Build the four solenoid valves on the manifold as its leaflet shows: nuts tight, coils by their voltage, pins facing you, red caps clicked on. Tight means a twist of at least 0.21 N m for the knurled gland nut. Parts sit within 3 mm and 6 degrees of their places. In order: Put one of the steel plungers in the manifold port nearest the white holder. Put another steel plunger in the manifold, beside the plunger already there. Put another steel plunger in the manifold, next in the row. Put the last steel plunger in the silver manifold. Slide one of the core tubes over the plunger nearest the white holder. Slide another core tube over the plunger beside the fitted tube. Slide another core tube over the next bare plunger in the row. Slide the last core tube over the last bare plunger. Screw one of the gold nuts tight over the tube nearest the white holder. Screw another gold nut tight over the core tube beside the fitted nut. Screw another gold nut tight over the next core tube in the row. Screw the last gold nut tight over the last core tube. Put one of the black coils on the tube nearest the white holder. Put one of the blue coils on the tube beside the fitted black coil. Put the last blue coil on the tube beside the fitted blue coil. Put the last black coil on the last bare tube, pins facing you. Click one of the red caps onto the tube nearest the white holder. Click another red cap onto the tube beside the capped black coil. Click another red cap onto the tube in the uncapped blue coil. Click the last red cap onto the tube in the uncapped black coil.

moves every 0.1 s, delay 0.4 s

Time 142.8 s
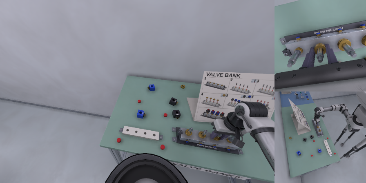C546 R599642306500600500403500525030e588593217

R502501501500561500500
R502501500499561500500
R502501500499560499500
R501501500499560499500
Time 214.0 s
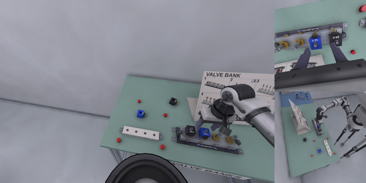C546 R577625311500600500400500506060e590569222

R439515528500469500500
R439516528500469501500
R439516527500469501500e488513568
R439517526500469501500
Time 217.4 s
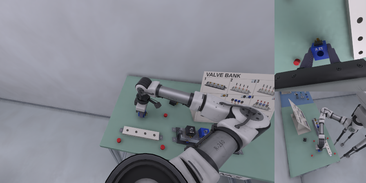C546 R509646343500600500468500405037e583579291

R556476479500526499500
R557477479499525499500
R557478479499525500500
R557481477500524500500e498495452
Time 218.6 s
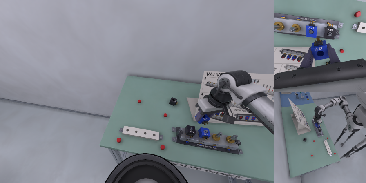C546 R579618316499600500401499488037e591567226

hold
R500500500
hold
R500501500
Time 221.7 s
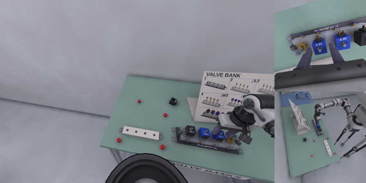C546 R598630306500600500401500517049e588573216

R450504544500473500500
R452509545500475500500
R456513548500476500500
R464518552500476500500
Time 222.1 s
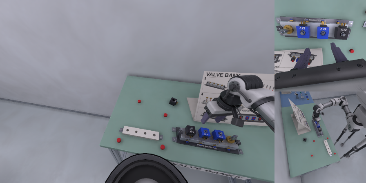C546 R583622319500600500401500486059e591568226

R473521555500475501500
R485524557501476501500
R496524557501477500500
R505521549501481500500
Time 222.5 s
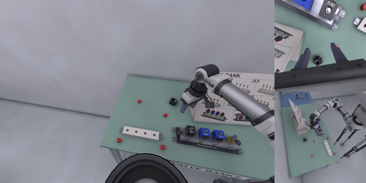C546 R564626339501600499413500450059e594569250

R508517537500486500500
R508510520501492500500
hold
R502500500
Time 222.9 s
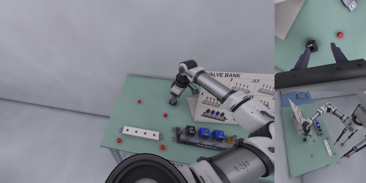C546 R559636362500600499436500424059e590574275

hold
R501502500
R503514500
R504527500
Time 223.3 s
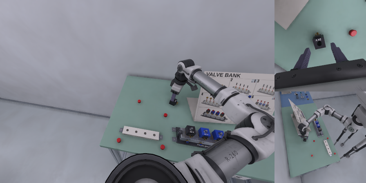C546 R561639370500600500444500417059e587577283

R503532500500499500500e499519502
R501528500e499518501
R500516500
R500506500
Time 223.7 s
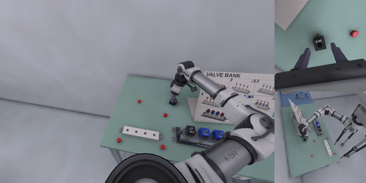C546 R561643370500600500443500418059e587578283

R500500500
R500500500500500500468
hold
hold
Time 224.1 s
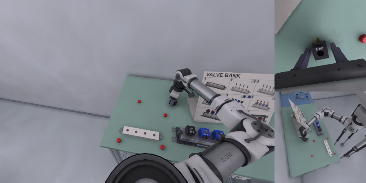C546 R562653370500600500444500417059e587585283

hold
hold
hold
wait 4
R497483494500503500500
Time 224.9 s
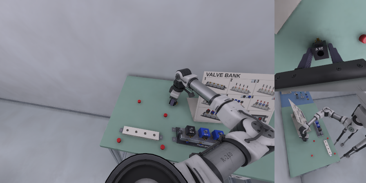C546 R562653370500600500444500417038e587585283

R493467486500507500500
R489459472500514500500
R488461459500520500500
R497464451500522500500
R510467448499521500500
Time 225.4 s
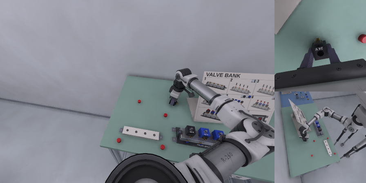C546 R561650369500600500443500418037e587584282

R522470449499521501500
R530473452499521501500
R538477456499520500500
R544481459499520500500
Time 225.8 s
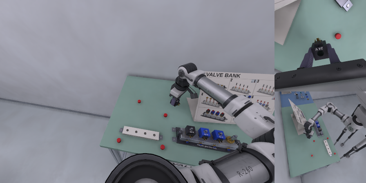C546 R558634353501600501424501435037e592575269

R550485463500520500500
R552489466500519500500e494499459
R553494466500519500500e493501465
R553498466500519500500e493503468
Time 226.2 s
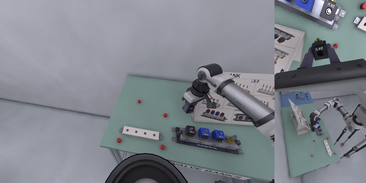C546 R570623333500600500408500460037e593568246

R552505466500519500500
R549512468499518500500
R539516473499514500500
R528515480500510499500
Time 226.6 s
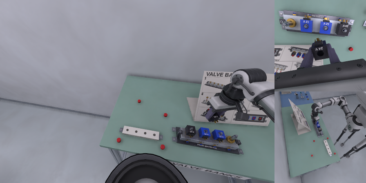C546 R591618318500600500401500488037e591567228

R514510489500505499500
hold
hold
hold
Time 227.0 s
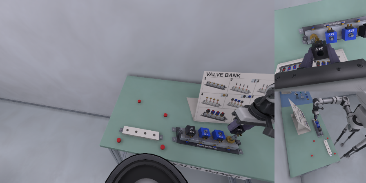C546 R611622305499600500401499514037e589570218

R501501501
R501504501
R500508501
R500511501
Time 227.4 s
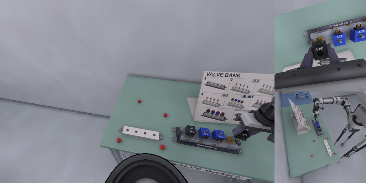C546 R615625302500600500402500518037e588571216

R500512500
R500511500
R500506500
R500502500
